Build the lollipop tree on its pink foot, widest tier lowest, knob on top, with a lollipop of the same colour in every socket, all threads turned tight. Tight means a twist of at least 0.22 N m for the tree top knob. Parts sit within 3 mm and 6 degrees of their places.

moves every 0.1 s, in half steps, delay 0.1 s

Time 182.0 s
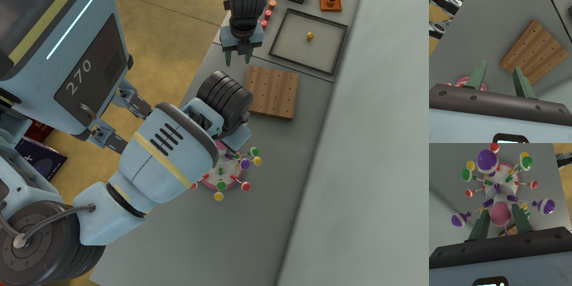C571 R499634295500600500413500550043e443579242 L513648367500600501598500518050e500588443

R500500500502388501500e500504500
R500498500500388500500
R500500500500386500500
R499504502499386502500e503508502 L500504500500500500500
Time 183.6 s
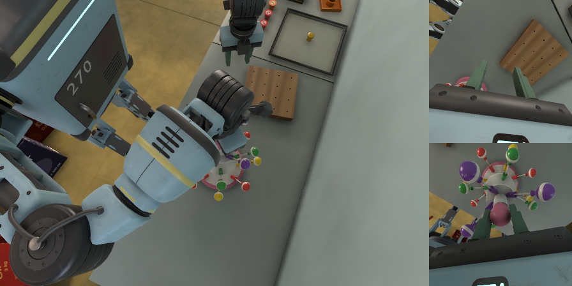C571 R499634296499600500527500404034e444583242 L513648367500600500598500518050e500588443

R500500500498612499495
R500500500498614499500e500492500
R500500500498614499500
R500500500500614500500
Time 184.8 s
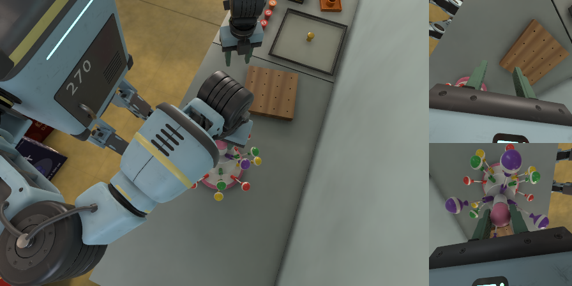C571 R499634296499600500415499552034e443578242 L513648367500600500598500518050e500588443

R502502501498612499500
R502502501498612499500e498490499
R502500501498614499500
R503500499499614497500
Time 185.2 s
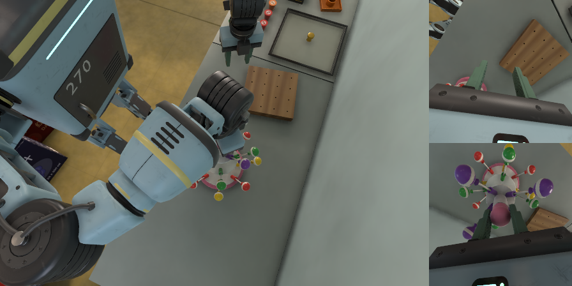C571 R499634296499600501481499598034e443576242 L513648367500600500598500518050e500588443

R503500499499614497500e497488501
R503500499500614500500
R503500499500614500500
R503500499498614499500e499484504
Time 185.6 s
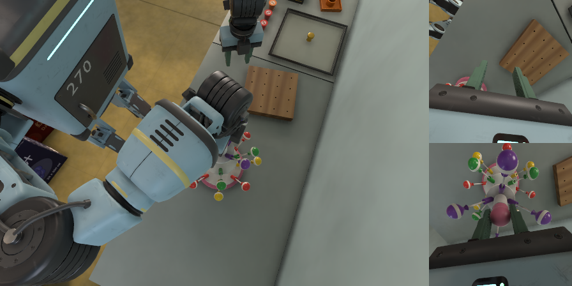C571 R499634296500600501560500580034e443575242 L513647367500600500598500518050e500588443

R501500498498614499500
R501500498500614500500
R501500498500614500500e499486504
R501500498500610500500
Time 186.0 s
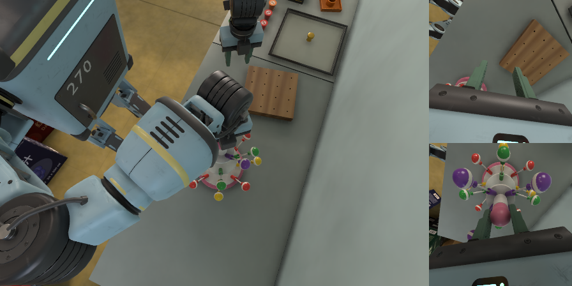C571 R499634296500600500600500498034e442572243 L513648367500600500598500518050e500588443

R501500498498590499500
R501500498500566500500
R500500500500536500500
hold
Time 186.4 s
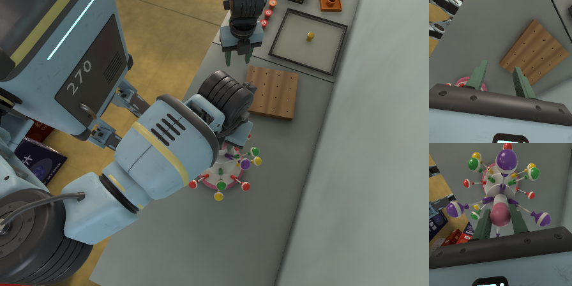C571 R499634296500600500587500451034e442570243 L513648367500600500598500518050e500588443

hold
R501500498500478500510e499496502
R501500498500452500509
R500500500500426500500
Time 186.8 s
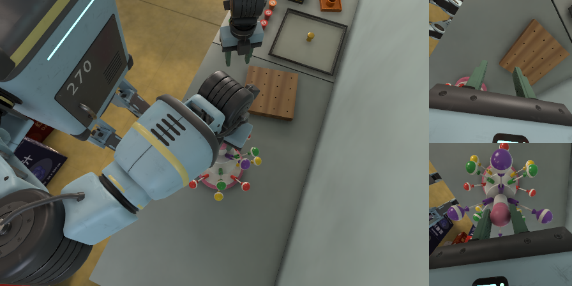C571 R499634295500600500594500465044e442570243 L513647367500600500598500518050e499588443

R500504500500406500500
R500502500500396500500e503508499
R500500500500394500500
R499498502500394500500
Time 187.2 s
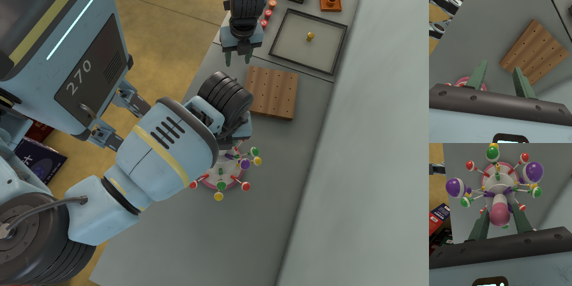C571 R499634295500600500596500527043e442572243 L513648367500600500598500518050e500588443

R500500500499396502500
R500500500499394502500e503510499
R500500500502394501500
R500500500502394501500e499508497
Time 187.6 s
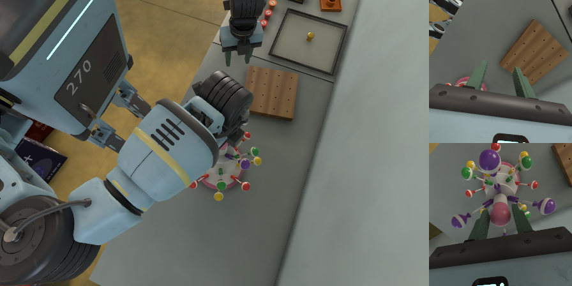C571 R499634296500600500550500587043e443575242 L513648367500600500598500518050e500588443

R500500500500394500500
R499500502500394500500
R500502500500394500500e503508499
R500500500500394500500
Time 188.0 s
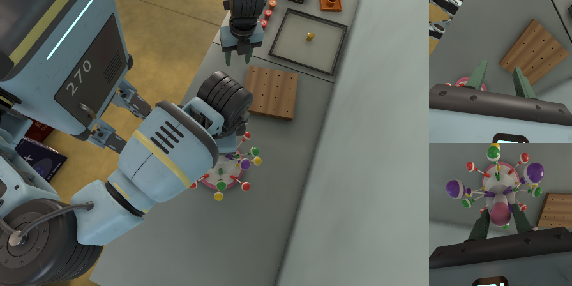C571 R499634296500600501465499594043e443577242 L513648367500600500598500518050e500588443

R500500500500394500500
R500500500500394500500e502506501
R500500500499394502500
R500500500500394500500
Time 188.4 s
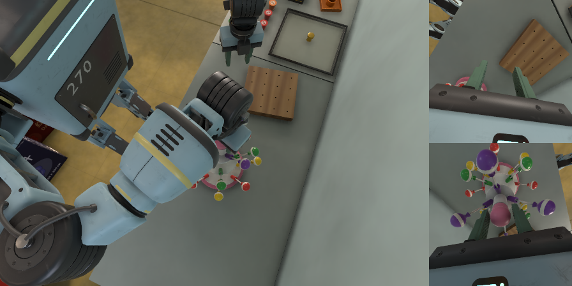C571 R499634296500600500409500542043e443579242 L513647367500600500598500518050e500588443

R500502500500394500500e500508500
R500500500500394500500
R500500500500394500500
R500502500501394503500e503506499
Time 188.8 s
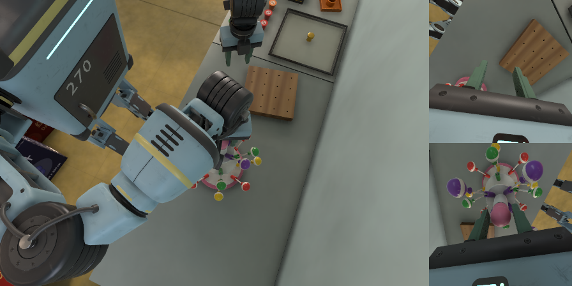C571 R499634296500600500403500475043e443581242 L513647367500600500598500518050e499588443

R500500500499396502500
R500500500500394500500
R500498500501394498500e498502499
R500500500500394500500
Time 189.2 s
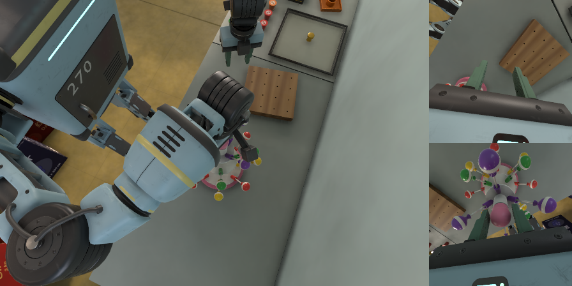C571 R499634296500600500457500410043e443582242 L513648367500600500598500518050e500588443

R500500500500394500500
R500502500501394503500e502506501
R501500498502398501500
R500498500500416500500
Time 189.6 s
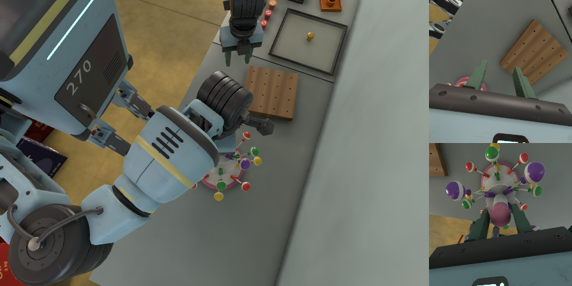C571 R499634295499600500523500403043e443583242 L513648367500600500598500518050e500588443

R500500500500442500487
R500500500500490500500
R500502500500536500500e500492500
R500502500500576500500
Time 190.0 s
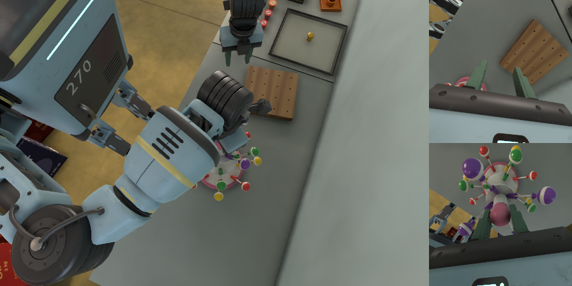C571 R499634296500600500543500410034e443583242 L513648367500600500598500518050e500588443

R500502500498602499500
R500502500498612499495e499494502
R500502500500614500500
R500502500500614500500
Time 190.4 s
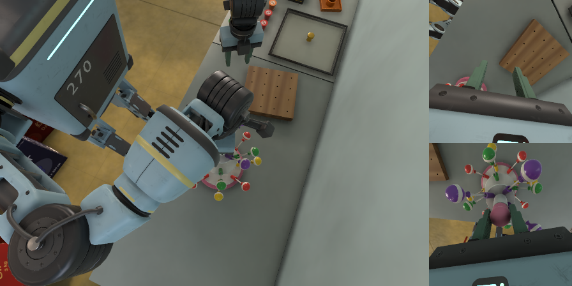C571 R499634296500600500467500406034e443582242 L513647367500600500598500518050e499588443

R500502500500614500500e500494500
R500502500500612500500
R500502500498614499500
R500502500498614499500e500492500
